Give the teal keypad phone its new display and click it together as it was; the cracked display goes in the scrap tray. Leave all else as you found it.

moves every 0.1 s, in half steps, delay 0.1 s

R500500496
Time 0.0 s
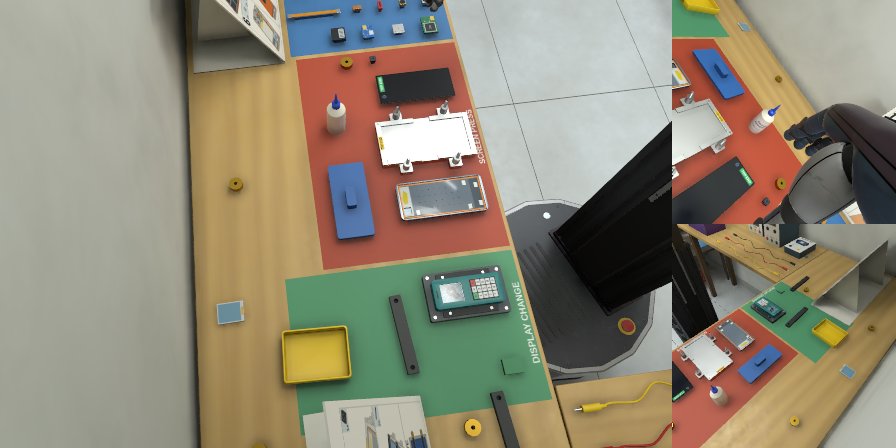C568 R552662418500600500411500455081t513490603i518589604m503590605r489590602l476588586e624585453

B499500504
B497501515
B495503529
B493504542
R500498496 B491505555
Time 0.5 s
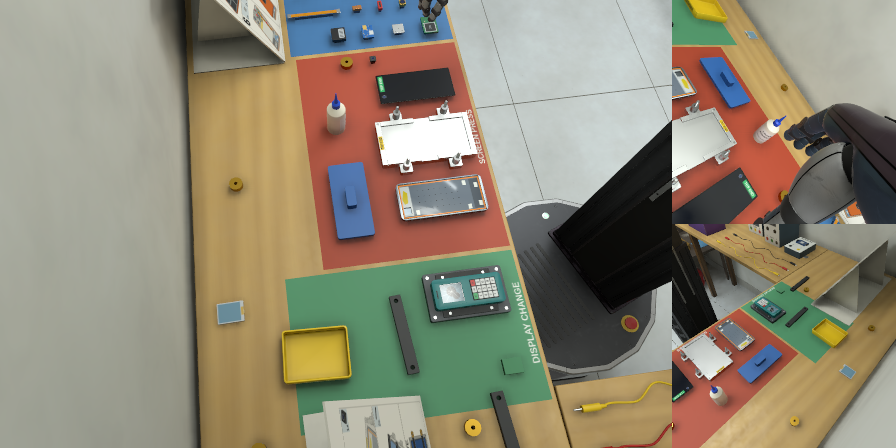C568 R550663411500600500414500450081t513490603i518589604m503590605r489590602l476588586e621585452

B489505564
B487506570
B487506573
B487506573
B488506571
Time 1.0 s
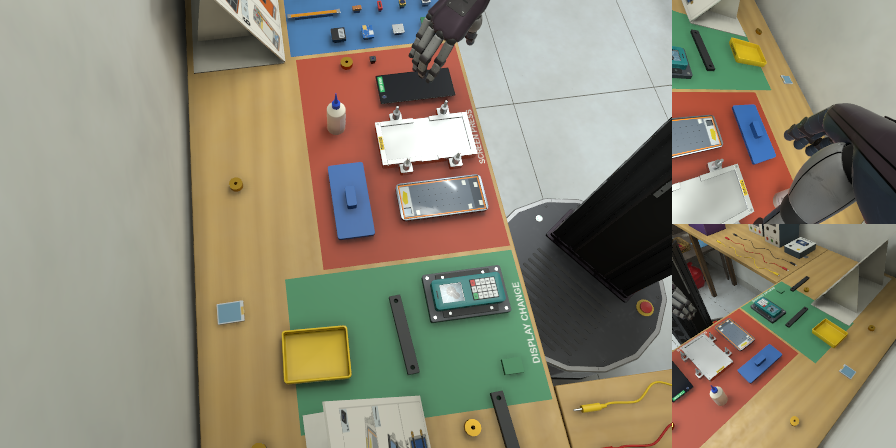C568 R545662385500600500427500432081t513490603i518589604m503590605r489590602l476588586e604585440

B489505565
B490504556
B492504545
B494503532
B497502517
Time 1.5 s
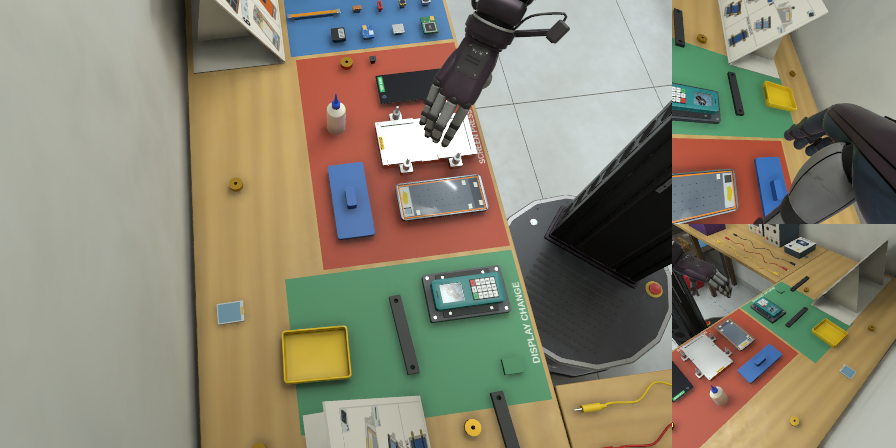C568 R547662357500600500445500416081t513490603i518589604m503590605r489590602l476588586e592585425

hold
hold
hold
R501500497
hold
hold
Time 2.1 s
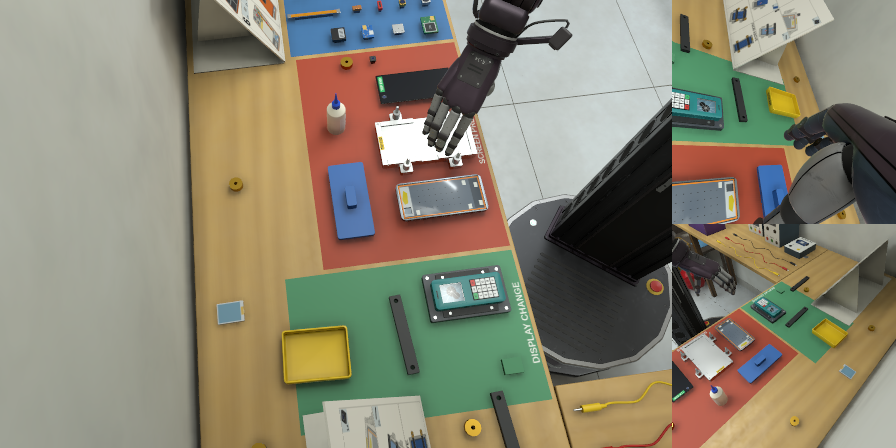C568 R547662355500600500447500415081t513490603i518589604m503590605r489590602l476588586e591585423

R501502497
R501512497e500512500
R503524497e500526500
R503538497e500540500
R501548497e497546499
R501560497e492552497
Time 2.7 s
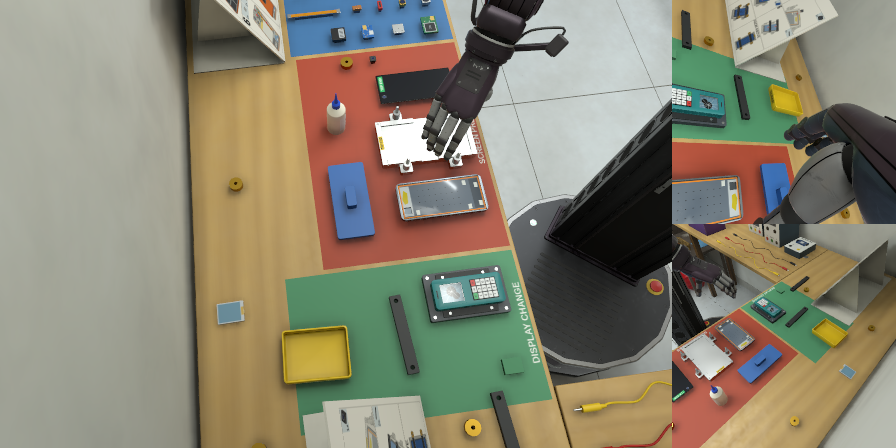C568 R547667355500600500447500415081t513490603i518589604m503590605r489590602l476588586e591589423

R501552497e495548498
R500546496e497546499
R503546497e499546498
R503548497e500550500
R501548497e500550500
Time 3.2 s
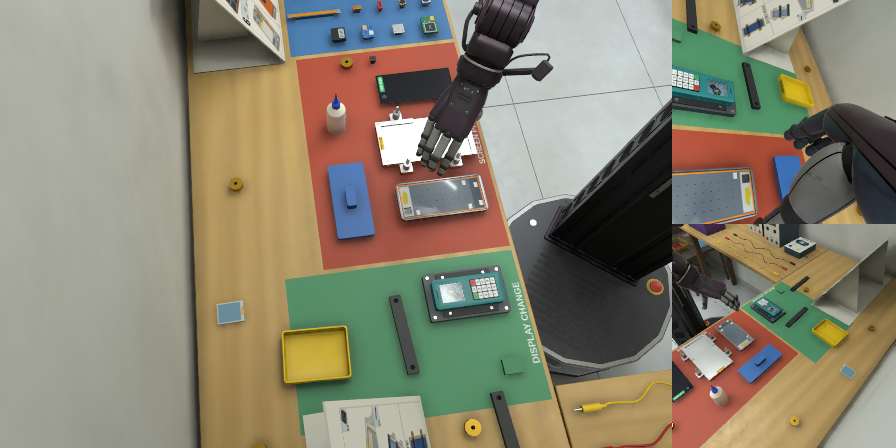C568 R547680355500600500447500415081t513490603i518589604m503590605r489590602l476588586e590600422

R501548497e498550501
R501542497e500544500
R501542497e500544500
R503544497e499544498
R503548497e497548499
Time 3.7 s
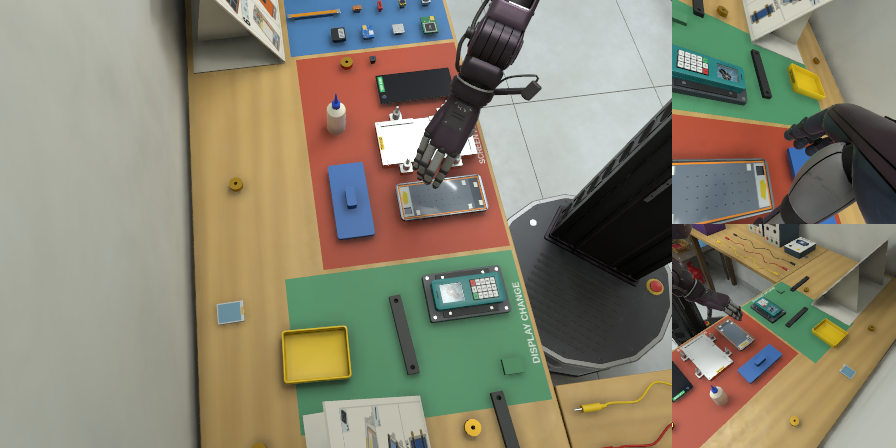C568 R547690355500600500447500415081t513490603i518589604m503590605r489590602l476588586e590612422

R501544497e500544500
R501542497e500546500
R501534497e503542501
R501524497e505534502
R501512497
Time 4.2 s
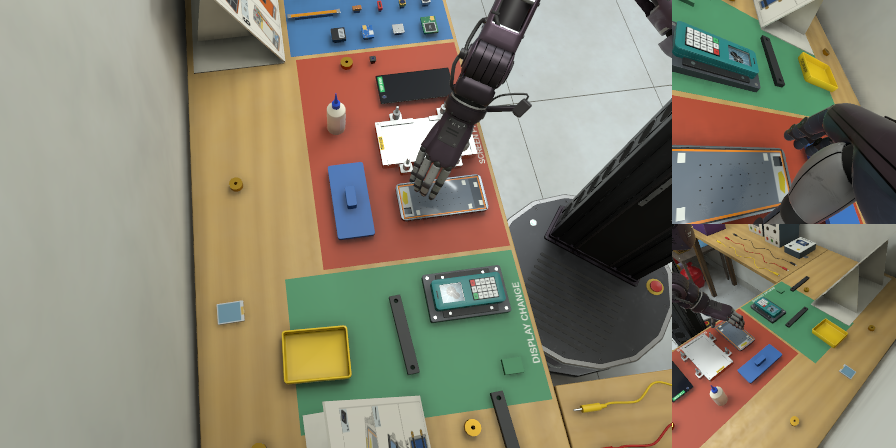C568 R547701355500600500447500415081t513490603i518589604m503590605r489590602l476588586e590623423

hold
hold
hold
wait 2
Rr500499500
Ri501500500m501500500r500483501l501493503
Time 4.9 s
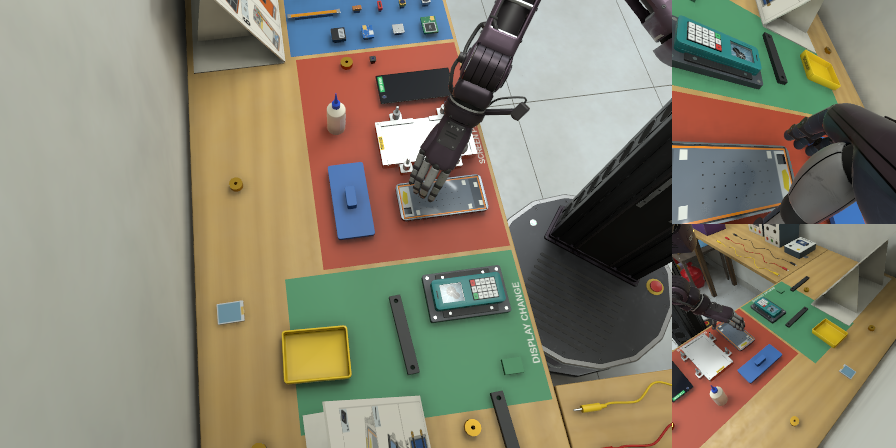C568 R547703355500600500447500415081t513490603i518589604m503590605r489590602l476588586e591625423

Ri502500500r501456489l503469505
Rm502500500r502448464l506449488
Rr502466456l505456464
Rr501489468l504479461
Rl500498478
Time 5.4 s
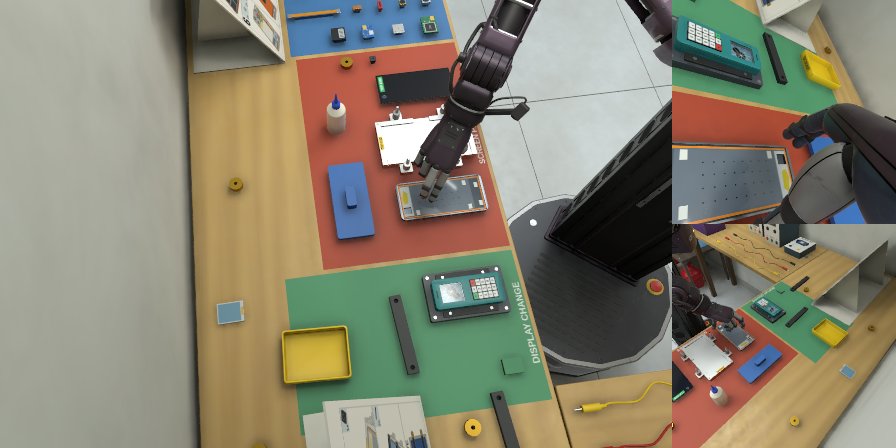C568 R547703355500600500447500415081t513490603i520589604m505590605r491537579l480542583e591625423

Rr500500496l500501493
R502500495t500505501i500494501m500494500r500500498l500500498
R505500481500494500500t500512501i500492501m500488500
R509500462500484500500t500508501m500489500l500500499
R512500437500474500500t500505500i500495500m500495500
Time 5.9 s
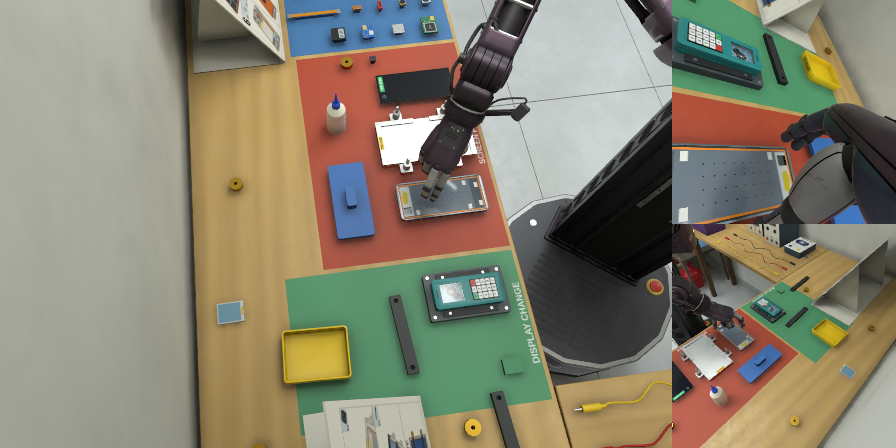C568 R548703354500600500448500415076t513495604i520583605m505583605r491534556l482533551e590625422

R516502421500468500500t500501500i500499500
R518502409500466500500t500512501i500495501m500495500r500500499l500500499
R518502409500464500500t500502500i500497500m500499500r500500499l501500500
R518500409500464500500t500512500i500494500m500494499l500500499
R520500408500462500500t500496499i500500499m500501500r500500501l501500500
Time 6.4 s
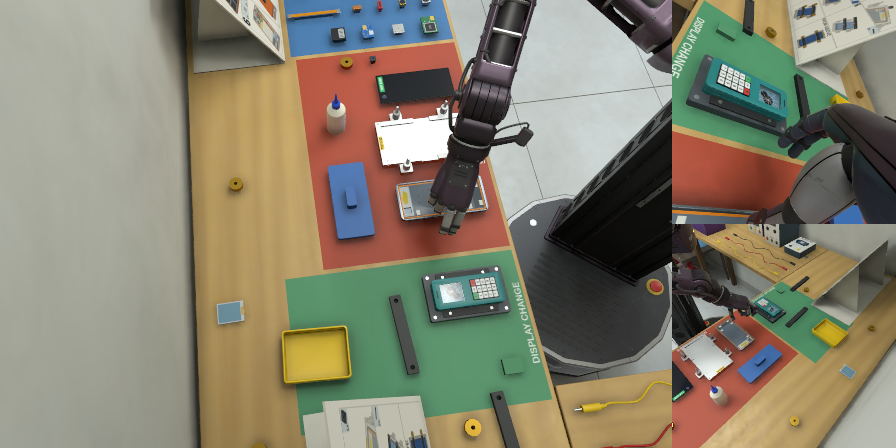C568 R551703338500600500468500405059t513505605i520577606m505576605r491534555l482533550e579632415

R519500407500464500500
R518500409500464500500l500500501
R519502411500464500500
R518502415498466501500
R514502432499478503500
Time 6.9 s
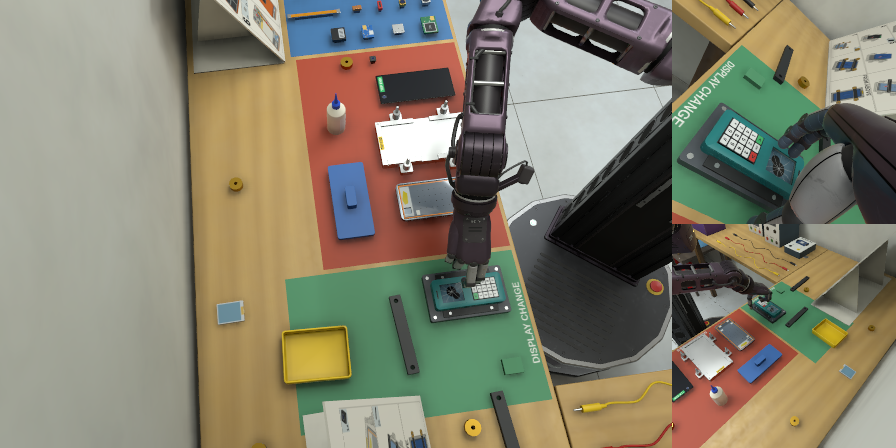C568 R555703316500600500499500400061t513502604i520576605m505576605r492533556l482533550e566644400

R511504451500488500500
R507502474500496500500
hold
hold
hold
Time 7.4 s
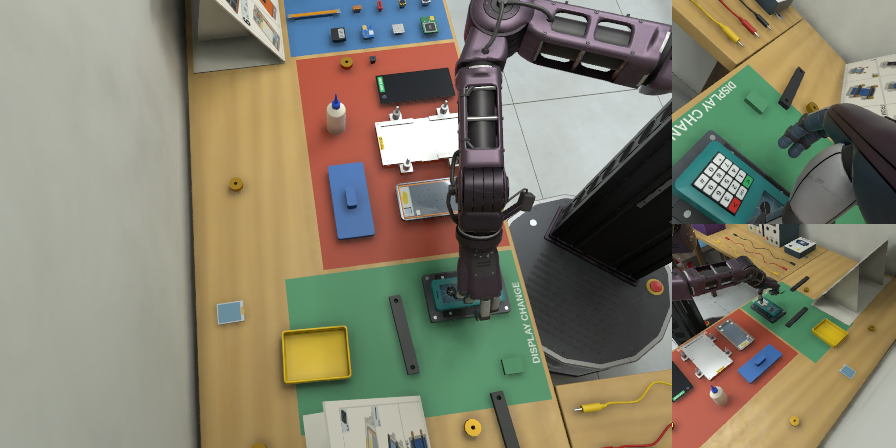C568 R557704304500600500513500401062t513502604i520577605m505576605r492534556l482533550e562650391

hold
R500510504
R499524509
R497538510
R497546510
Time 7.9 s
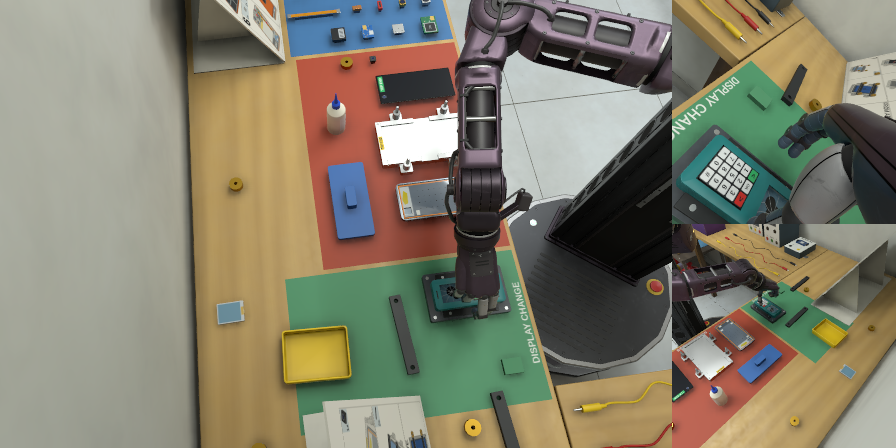C568 R557707305500600500513500401062t513502604i520577605m505576605r492534556l482533550e562650392

R500542504
R503532501
R502516499
hold
hold
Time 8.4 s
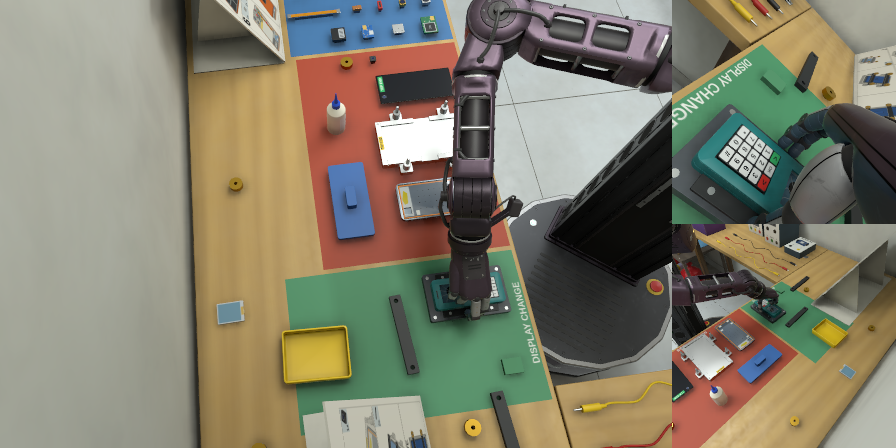C568 R557715306500600500513500401062t513502604i520577605m505576605r492534556l482533550e562652391

R502500499t500507500i500494500m500495500
hold
Rt500506500i500494500m500495500
Rt500505500i500494500m500495500
Rt500505500i500499500m500495500
Rt500507500i500496500m500497499r500500499
Rt501524496i499488499m500489497r500500498l500500498
Rt503539488i499479497m499482495r500500497l501500498
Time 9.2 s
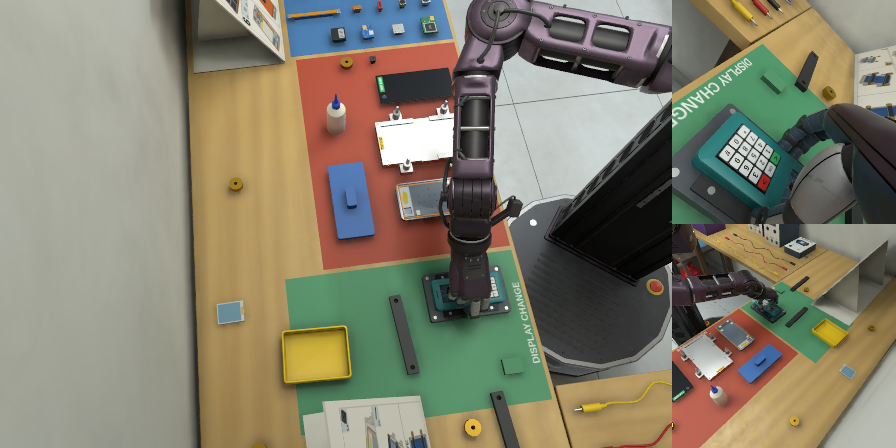C568 R557715306500600500513500401049t513509604i520570605m505570605r492534556l482533550e562652391

Rt504544485i498477496m499479494l501500498
Rt504544483i498475494m499477493r500500498l501500498
Rr500500498
Rt505544483i499475495r500500498l500500498
Rr500500498l500500498
hold
Rr500500498l500501498
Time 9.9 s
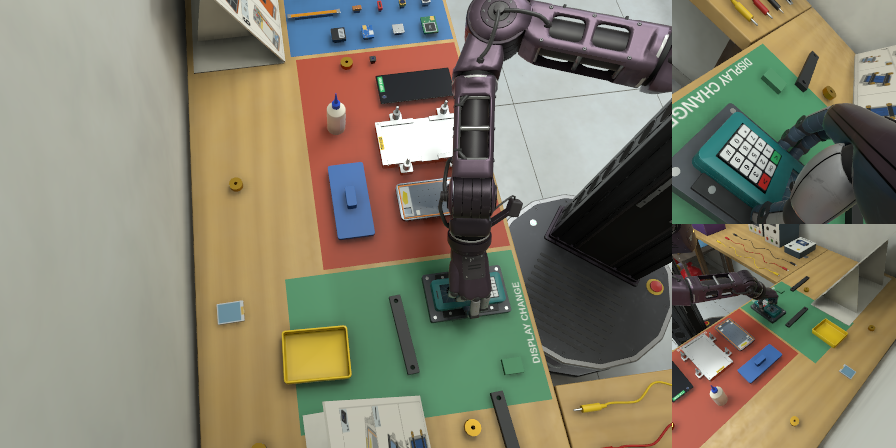C568 R557715306500600500513500401046t513511605i521569605m505569605r492533551l482533546e562652391

hold
R504498499
Rr500501499l500501499
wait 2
R504496499r500501499l500501499
R504494499
R504492499
hold
R504490499i497476494r499501499
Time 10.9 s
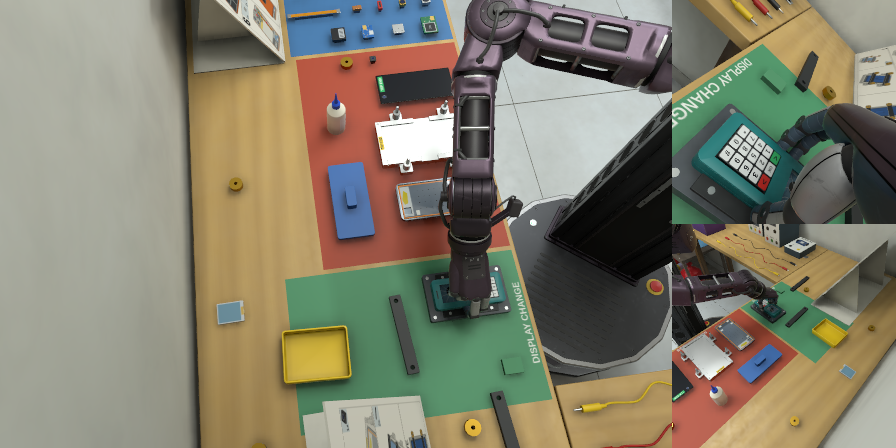C568 R557715306500600500513500401046t513511605i521569605m505569605r492535548l482536543e562652391

R504490499
R502492499
R500494500
R500494500
R502492499
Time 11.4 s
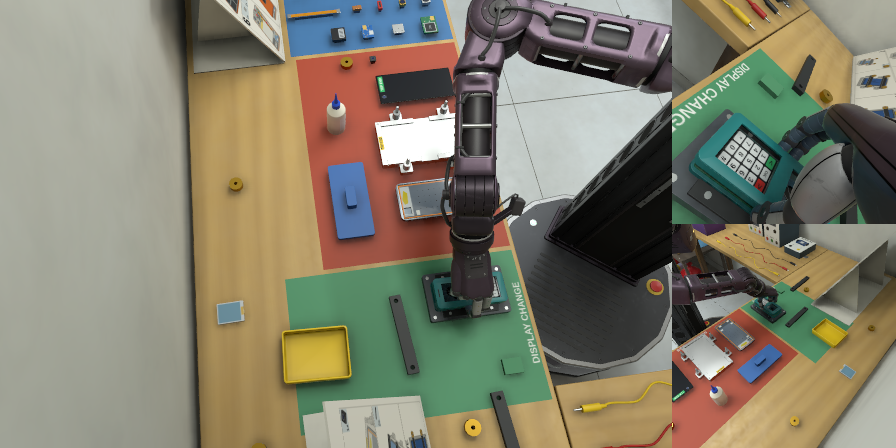C568 R557713306500600500513500401046t513511605i519569605m505569605r491536547l481536543e562652391

R502488499
R500486500
R484486502
R465486505
R437488510
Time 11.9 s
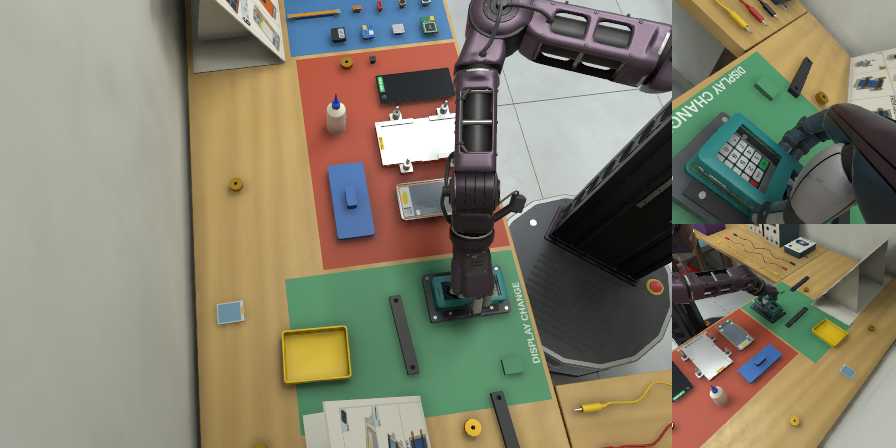C568 R556710306500600500513500401046t513511605i519569605m505569605r491536547l481536543e562651392

R417492513
R403496517m500479494
R400500518
R398502519
R401508517e489516461
